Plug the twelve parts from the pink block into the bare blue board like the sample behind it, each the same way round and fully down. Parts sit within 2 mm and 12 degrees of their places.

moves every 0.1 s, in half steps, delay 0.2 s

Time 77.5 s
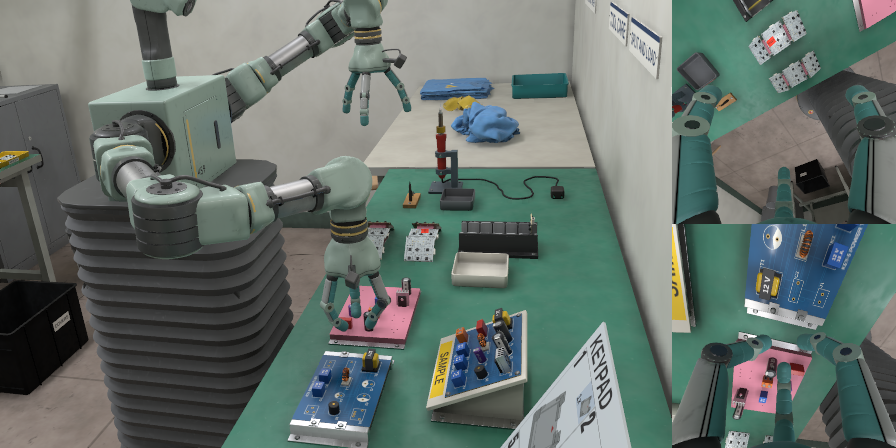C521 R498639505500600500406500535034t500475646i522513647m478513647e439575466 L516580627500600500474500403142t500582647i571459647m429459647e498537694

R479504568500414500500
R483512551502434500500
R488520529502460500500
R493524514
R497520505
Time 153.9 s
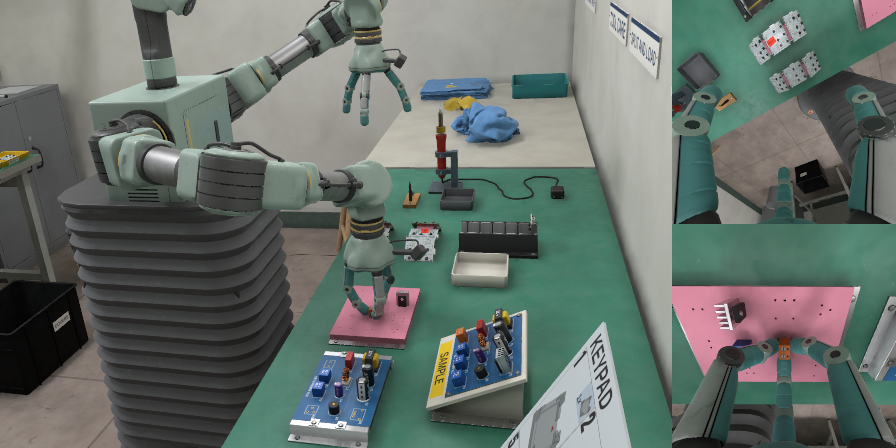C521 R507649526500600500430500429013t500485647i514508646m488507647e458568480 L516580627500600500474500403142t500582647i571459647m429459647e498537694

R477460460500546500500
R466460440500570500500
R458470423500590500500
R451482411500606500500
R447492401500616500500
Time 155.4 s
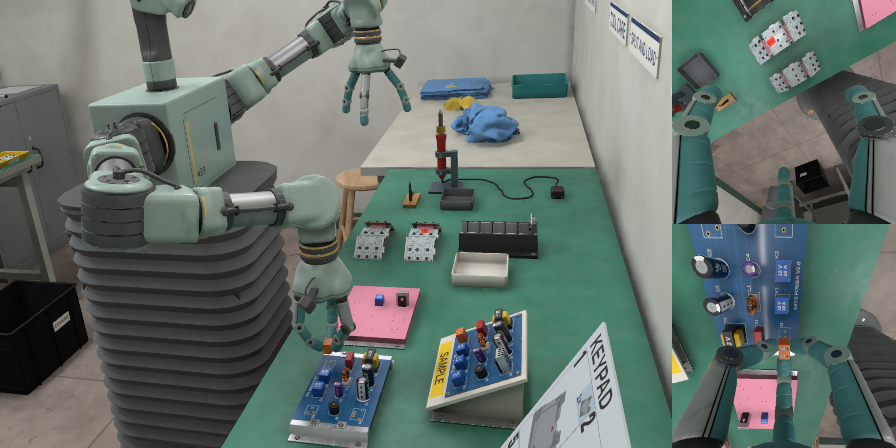C521 R487643488500600500428500570013t500485647i514508646m488507647e423570460 L515580627500600500474500403142t500582647i571459647m429459647e498537693

R498502502
hold
hold
hold
hold
hold
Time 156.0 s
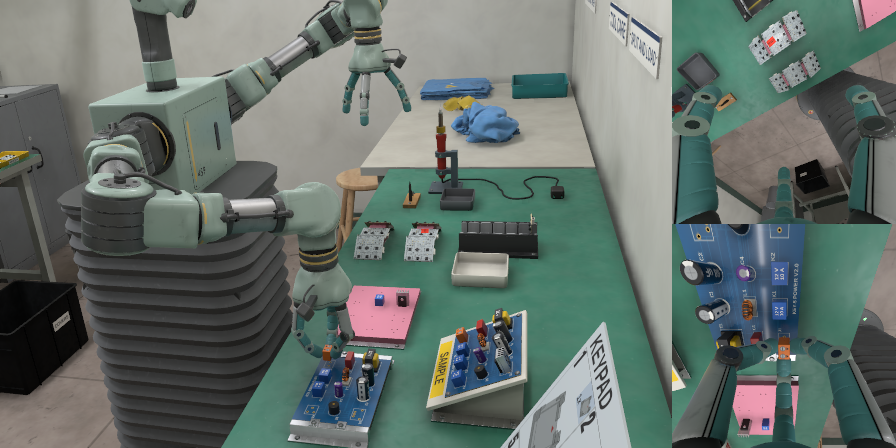C521 R487645488500600500429500570013t500485647i514507646m488507647e423571460 L516580627500600500474500403142t500582647i571459647m429459647e498537693

R499496504
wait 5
R498498500
hold
hold
R498502502500502500500
R498506502
R498508502
R498508502
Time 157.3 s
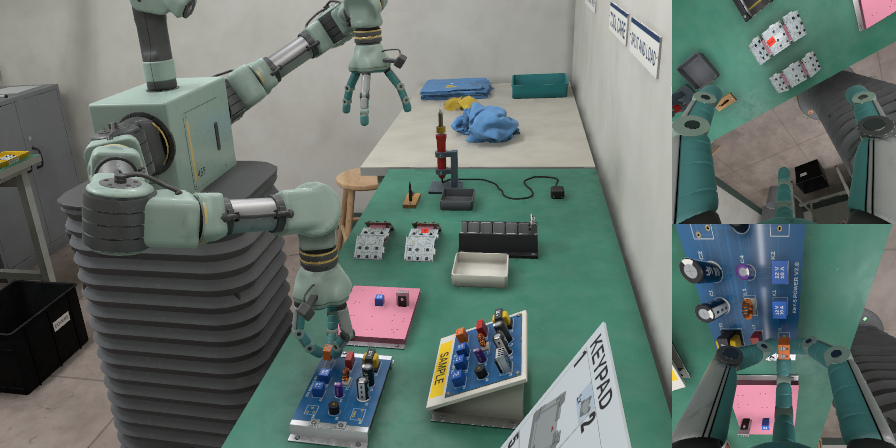C521 R487645488500600500429500570013t500485647i514507646m488507647e423571460 L516580627500600500474500403142t500582647i571459647m429459647e498537693

R498506502
R498504502
R498504500
R498504500
R498504500
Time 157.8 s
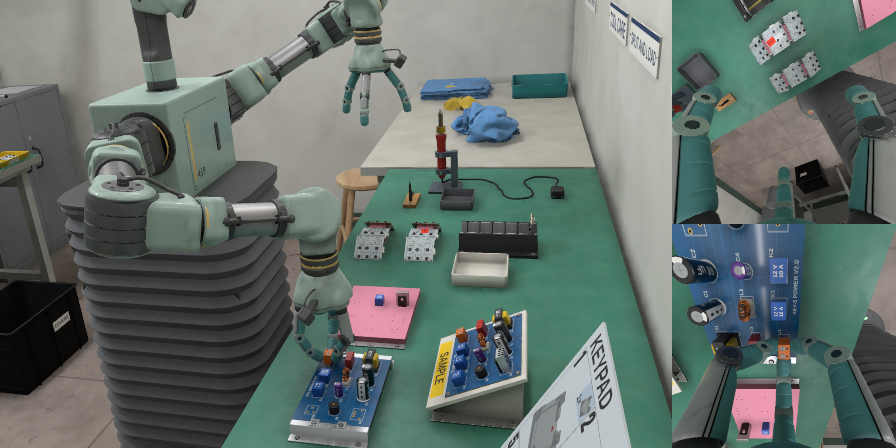C521 R487647488500600500429500571013t500485647i514507646m488507647e424572460 L516580627500600500474500403142t500582647i571459647m429459647e498537693

hold
R498502502
hold
hold
hold
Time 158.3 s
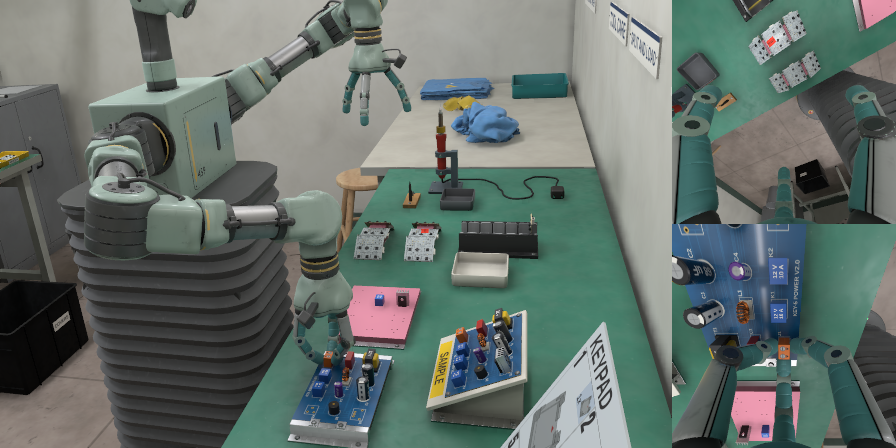C521 R487648488500600500429500571013t500485647i514507646m488507647e424573460 L515580627500600500474500403142t500582647i571459647m429459647e498537693

R498498500i499499500m501500500
R498496500t500501500i499500500m500501500
Rt500498500i501501500m499501500
Rt500497500i503501500m497501500
R498492502t500496500i503501500m497501500
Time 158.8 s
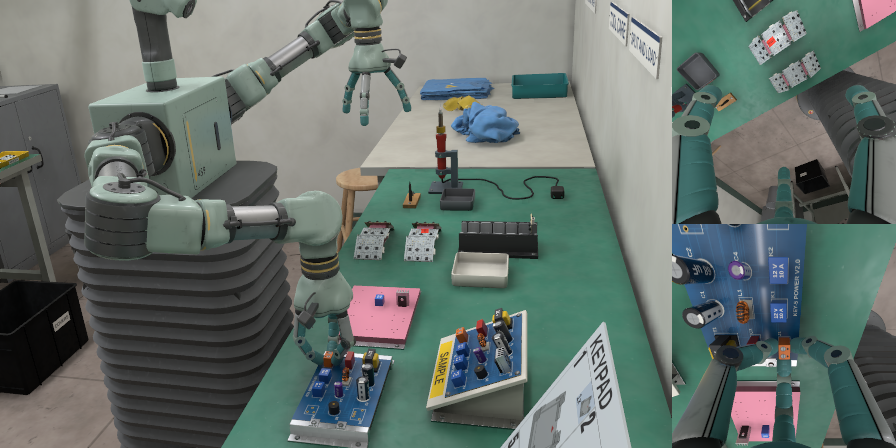C521 R487648488500600500429500571014t500485647i514508647m488507647e424573460 L516580627500600500474500403142t500582647i571459647m429459647e498537693

R498486502
R498474502i500501500m497502500
R501464504500496500500
R509460514500482500500
R519464530500464500500
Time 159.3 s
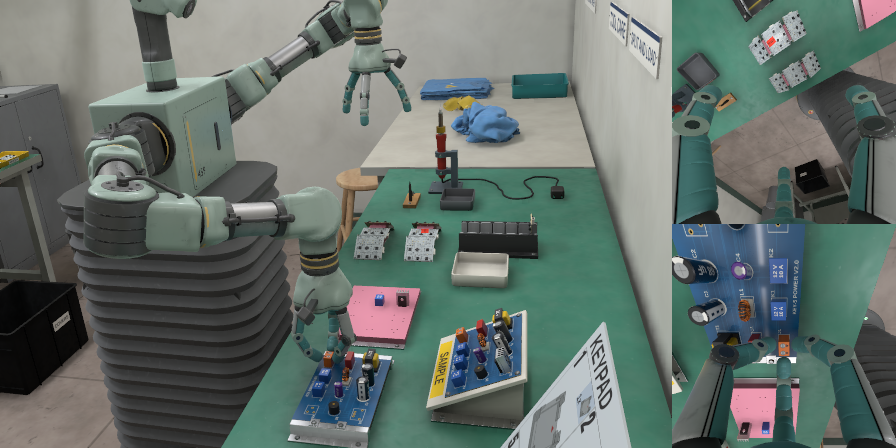C521 R487645488500600500429500570022t500481647i516509647m484509647e423571460 L516580627500600500474500403142t500582647i571459647m429459647e498537693

R534476552500436500500
R547486569500414500500
R560494585500392500500
R567498596500380500500
R571498603500372500500
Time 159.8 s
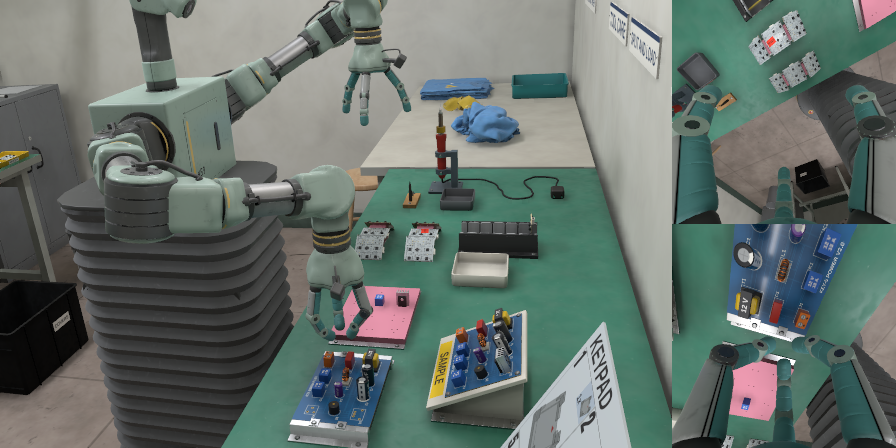C521 R494641499500600500405500530022t500481647i516510647m483510647e434568464 L516580627500600500474500403142t500582647i571459647m429459647e498537693

R571498605500368498500
R573496604500366498500
R573496602500368498500
R567496597500376500500
R561498589500386500500
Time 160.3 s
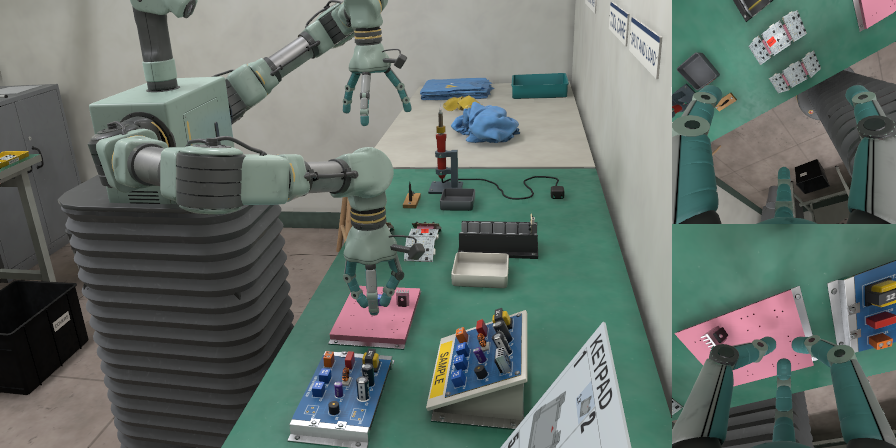C521 R510641520500600500420500440022t500481647i516510647m483510647e456565478 L516580627500600500474500403142t500582647i571459647m429459647e498537693

R547500573502408500500
R535504556502428498500
R520506532502456498500
R507506515
R500504502500494500500
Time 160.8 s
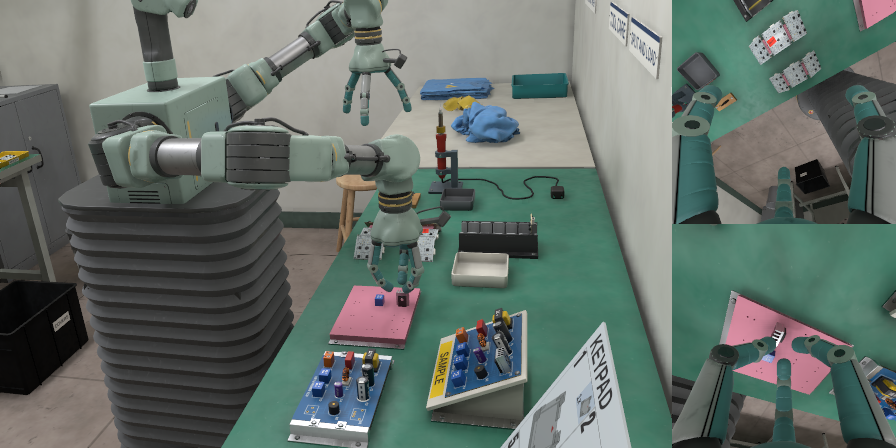C521 R521641535500600500472500404022t500481647i516510647m483510647e468563491 L516580627500600500474500403142t500582647i571459647m429459647e498537693

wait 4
R498496500
hold
R498496498
hold
hold
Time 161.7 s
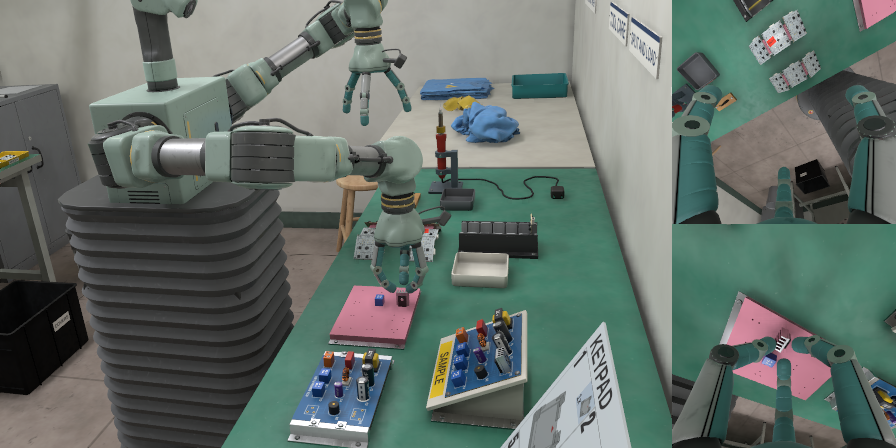C521 R521642535500600500475500403022t500481647i516510647m483510647e468564492 L516580627500600500474500403142t500582647i571459647m429459647e498537694

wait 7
R496504501t500497500i503501500m498501500
R496512501
R496518501
R498522500
R498520500
R498516498
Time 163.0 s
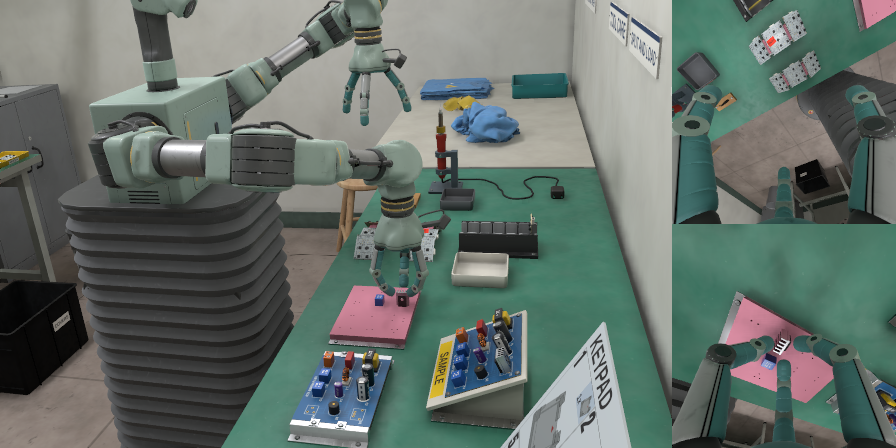C521 R521645535500600500474500403027t500478647i519511647m482511647e469566492 L516580627500600500474500403142t500582647i571459647m429459647e498537693

hold
hold
R498498500
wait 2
Rt500506500i496498500m505497500
hold
Ri496498500
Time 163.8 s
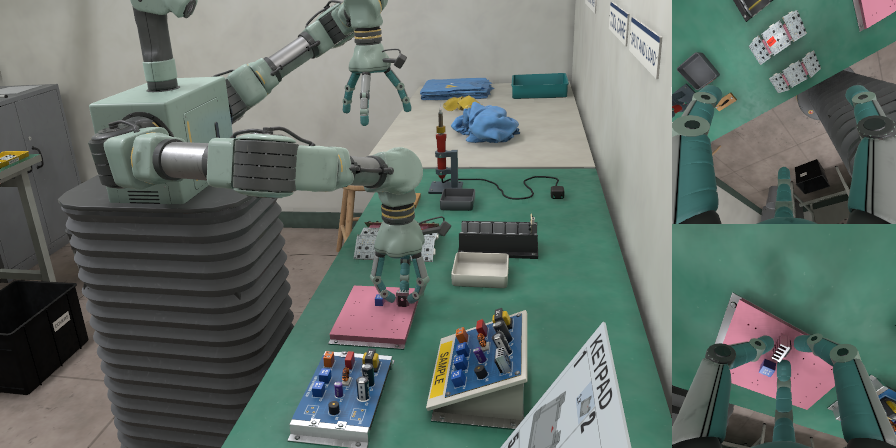C521 R521647535500600500474500403027t500478647i519511647m481511647e469567492 L516580627500600500474500403142t500582647i571459647m429459647e498537693

Rt500506500i495498500m505497500
Rt500501500i495498500m501499500
Rt500502499i498499499m503498499
Rt500503498i497498498m504498497
Ri498498498
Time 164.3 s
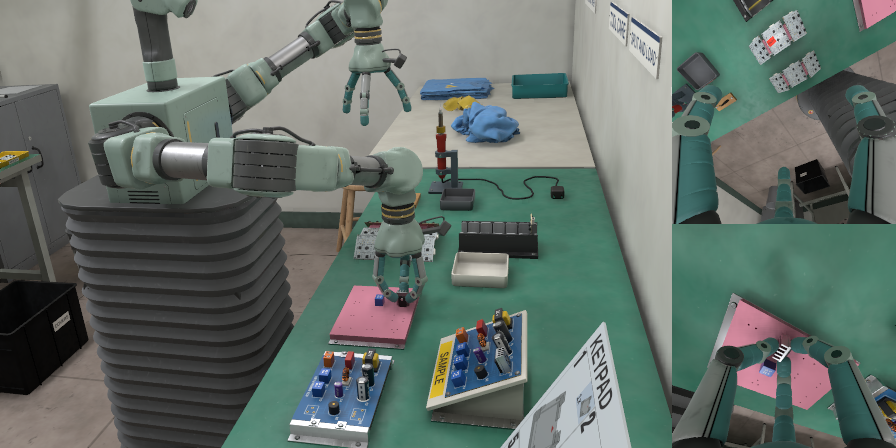C521 R521647535500600500474500403017t500483647i514509647m485508648e469567492 L516580627500600500474500403142t500582647i571459647m429459647e498537694

R498496498m504498498
R498490498
R498480498
R498466500
R493452489500506500500
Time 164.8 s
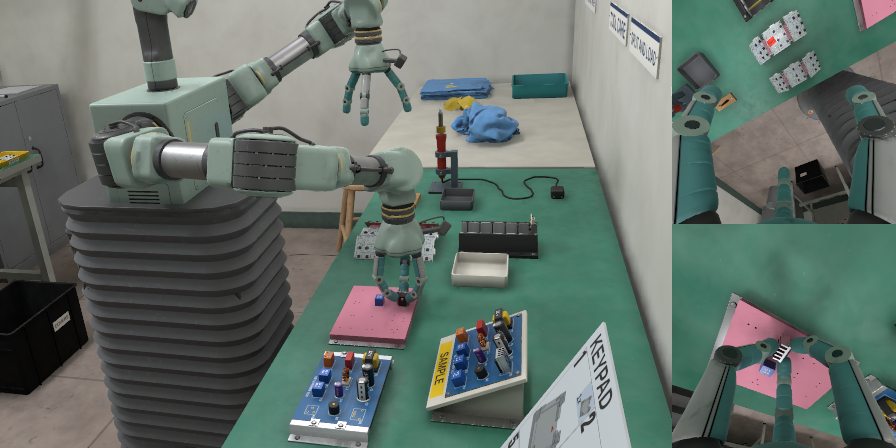C521 R521646535500600500475500403017t500484647i515508647m486508647e469566492 L516580627500600500474500403142t500582647i571459647m429459647e498537693

R489440472500516500500
R481442443500532500500
R472454414500548500500
R464472387500562500500
R457486366500572500500
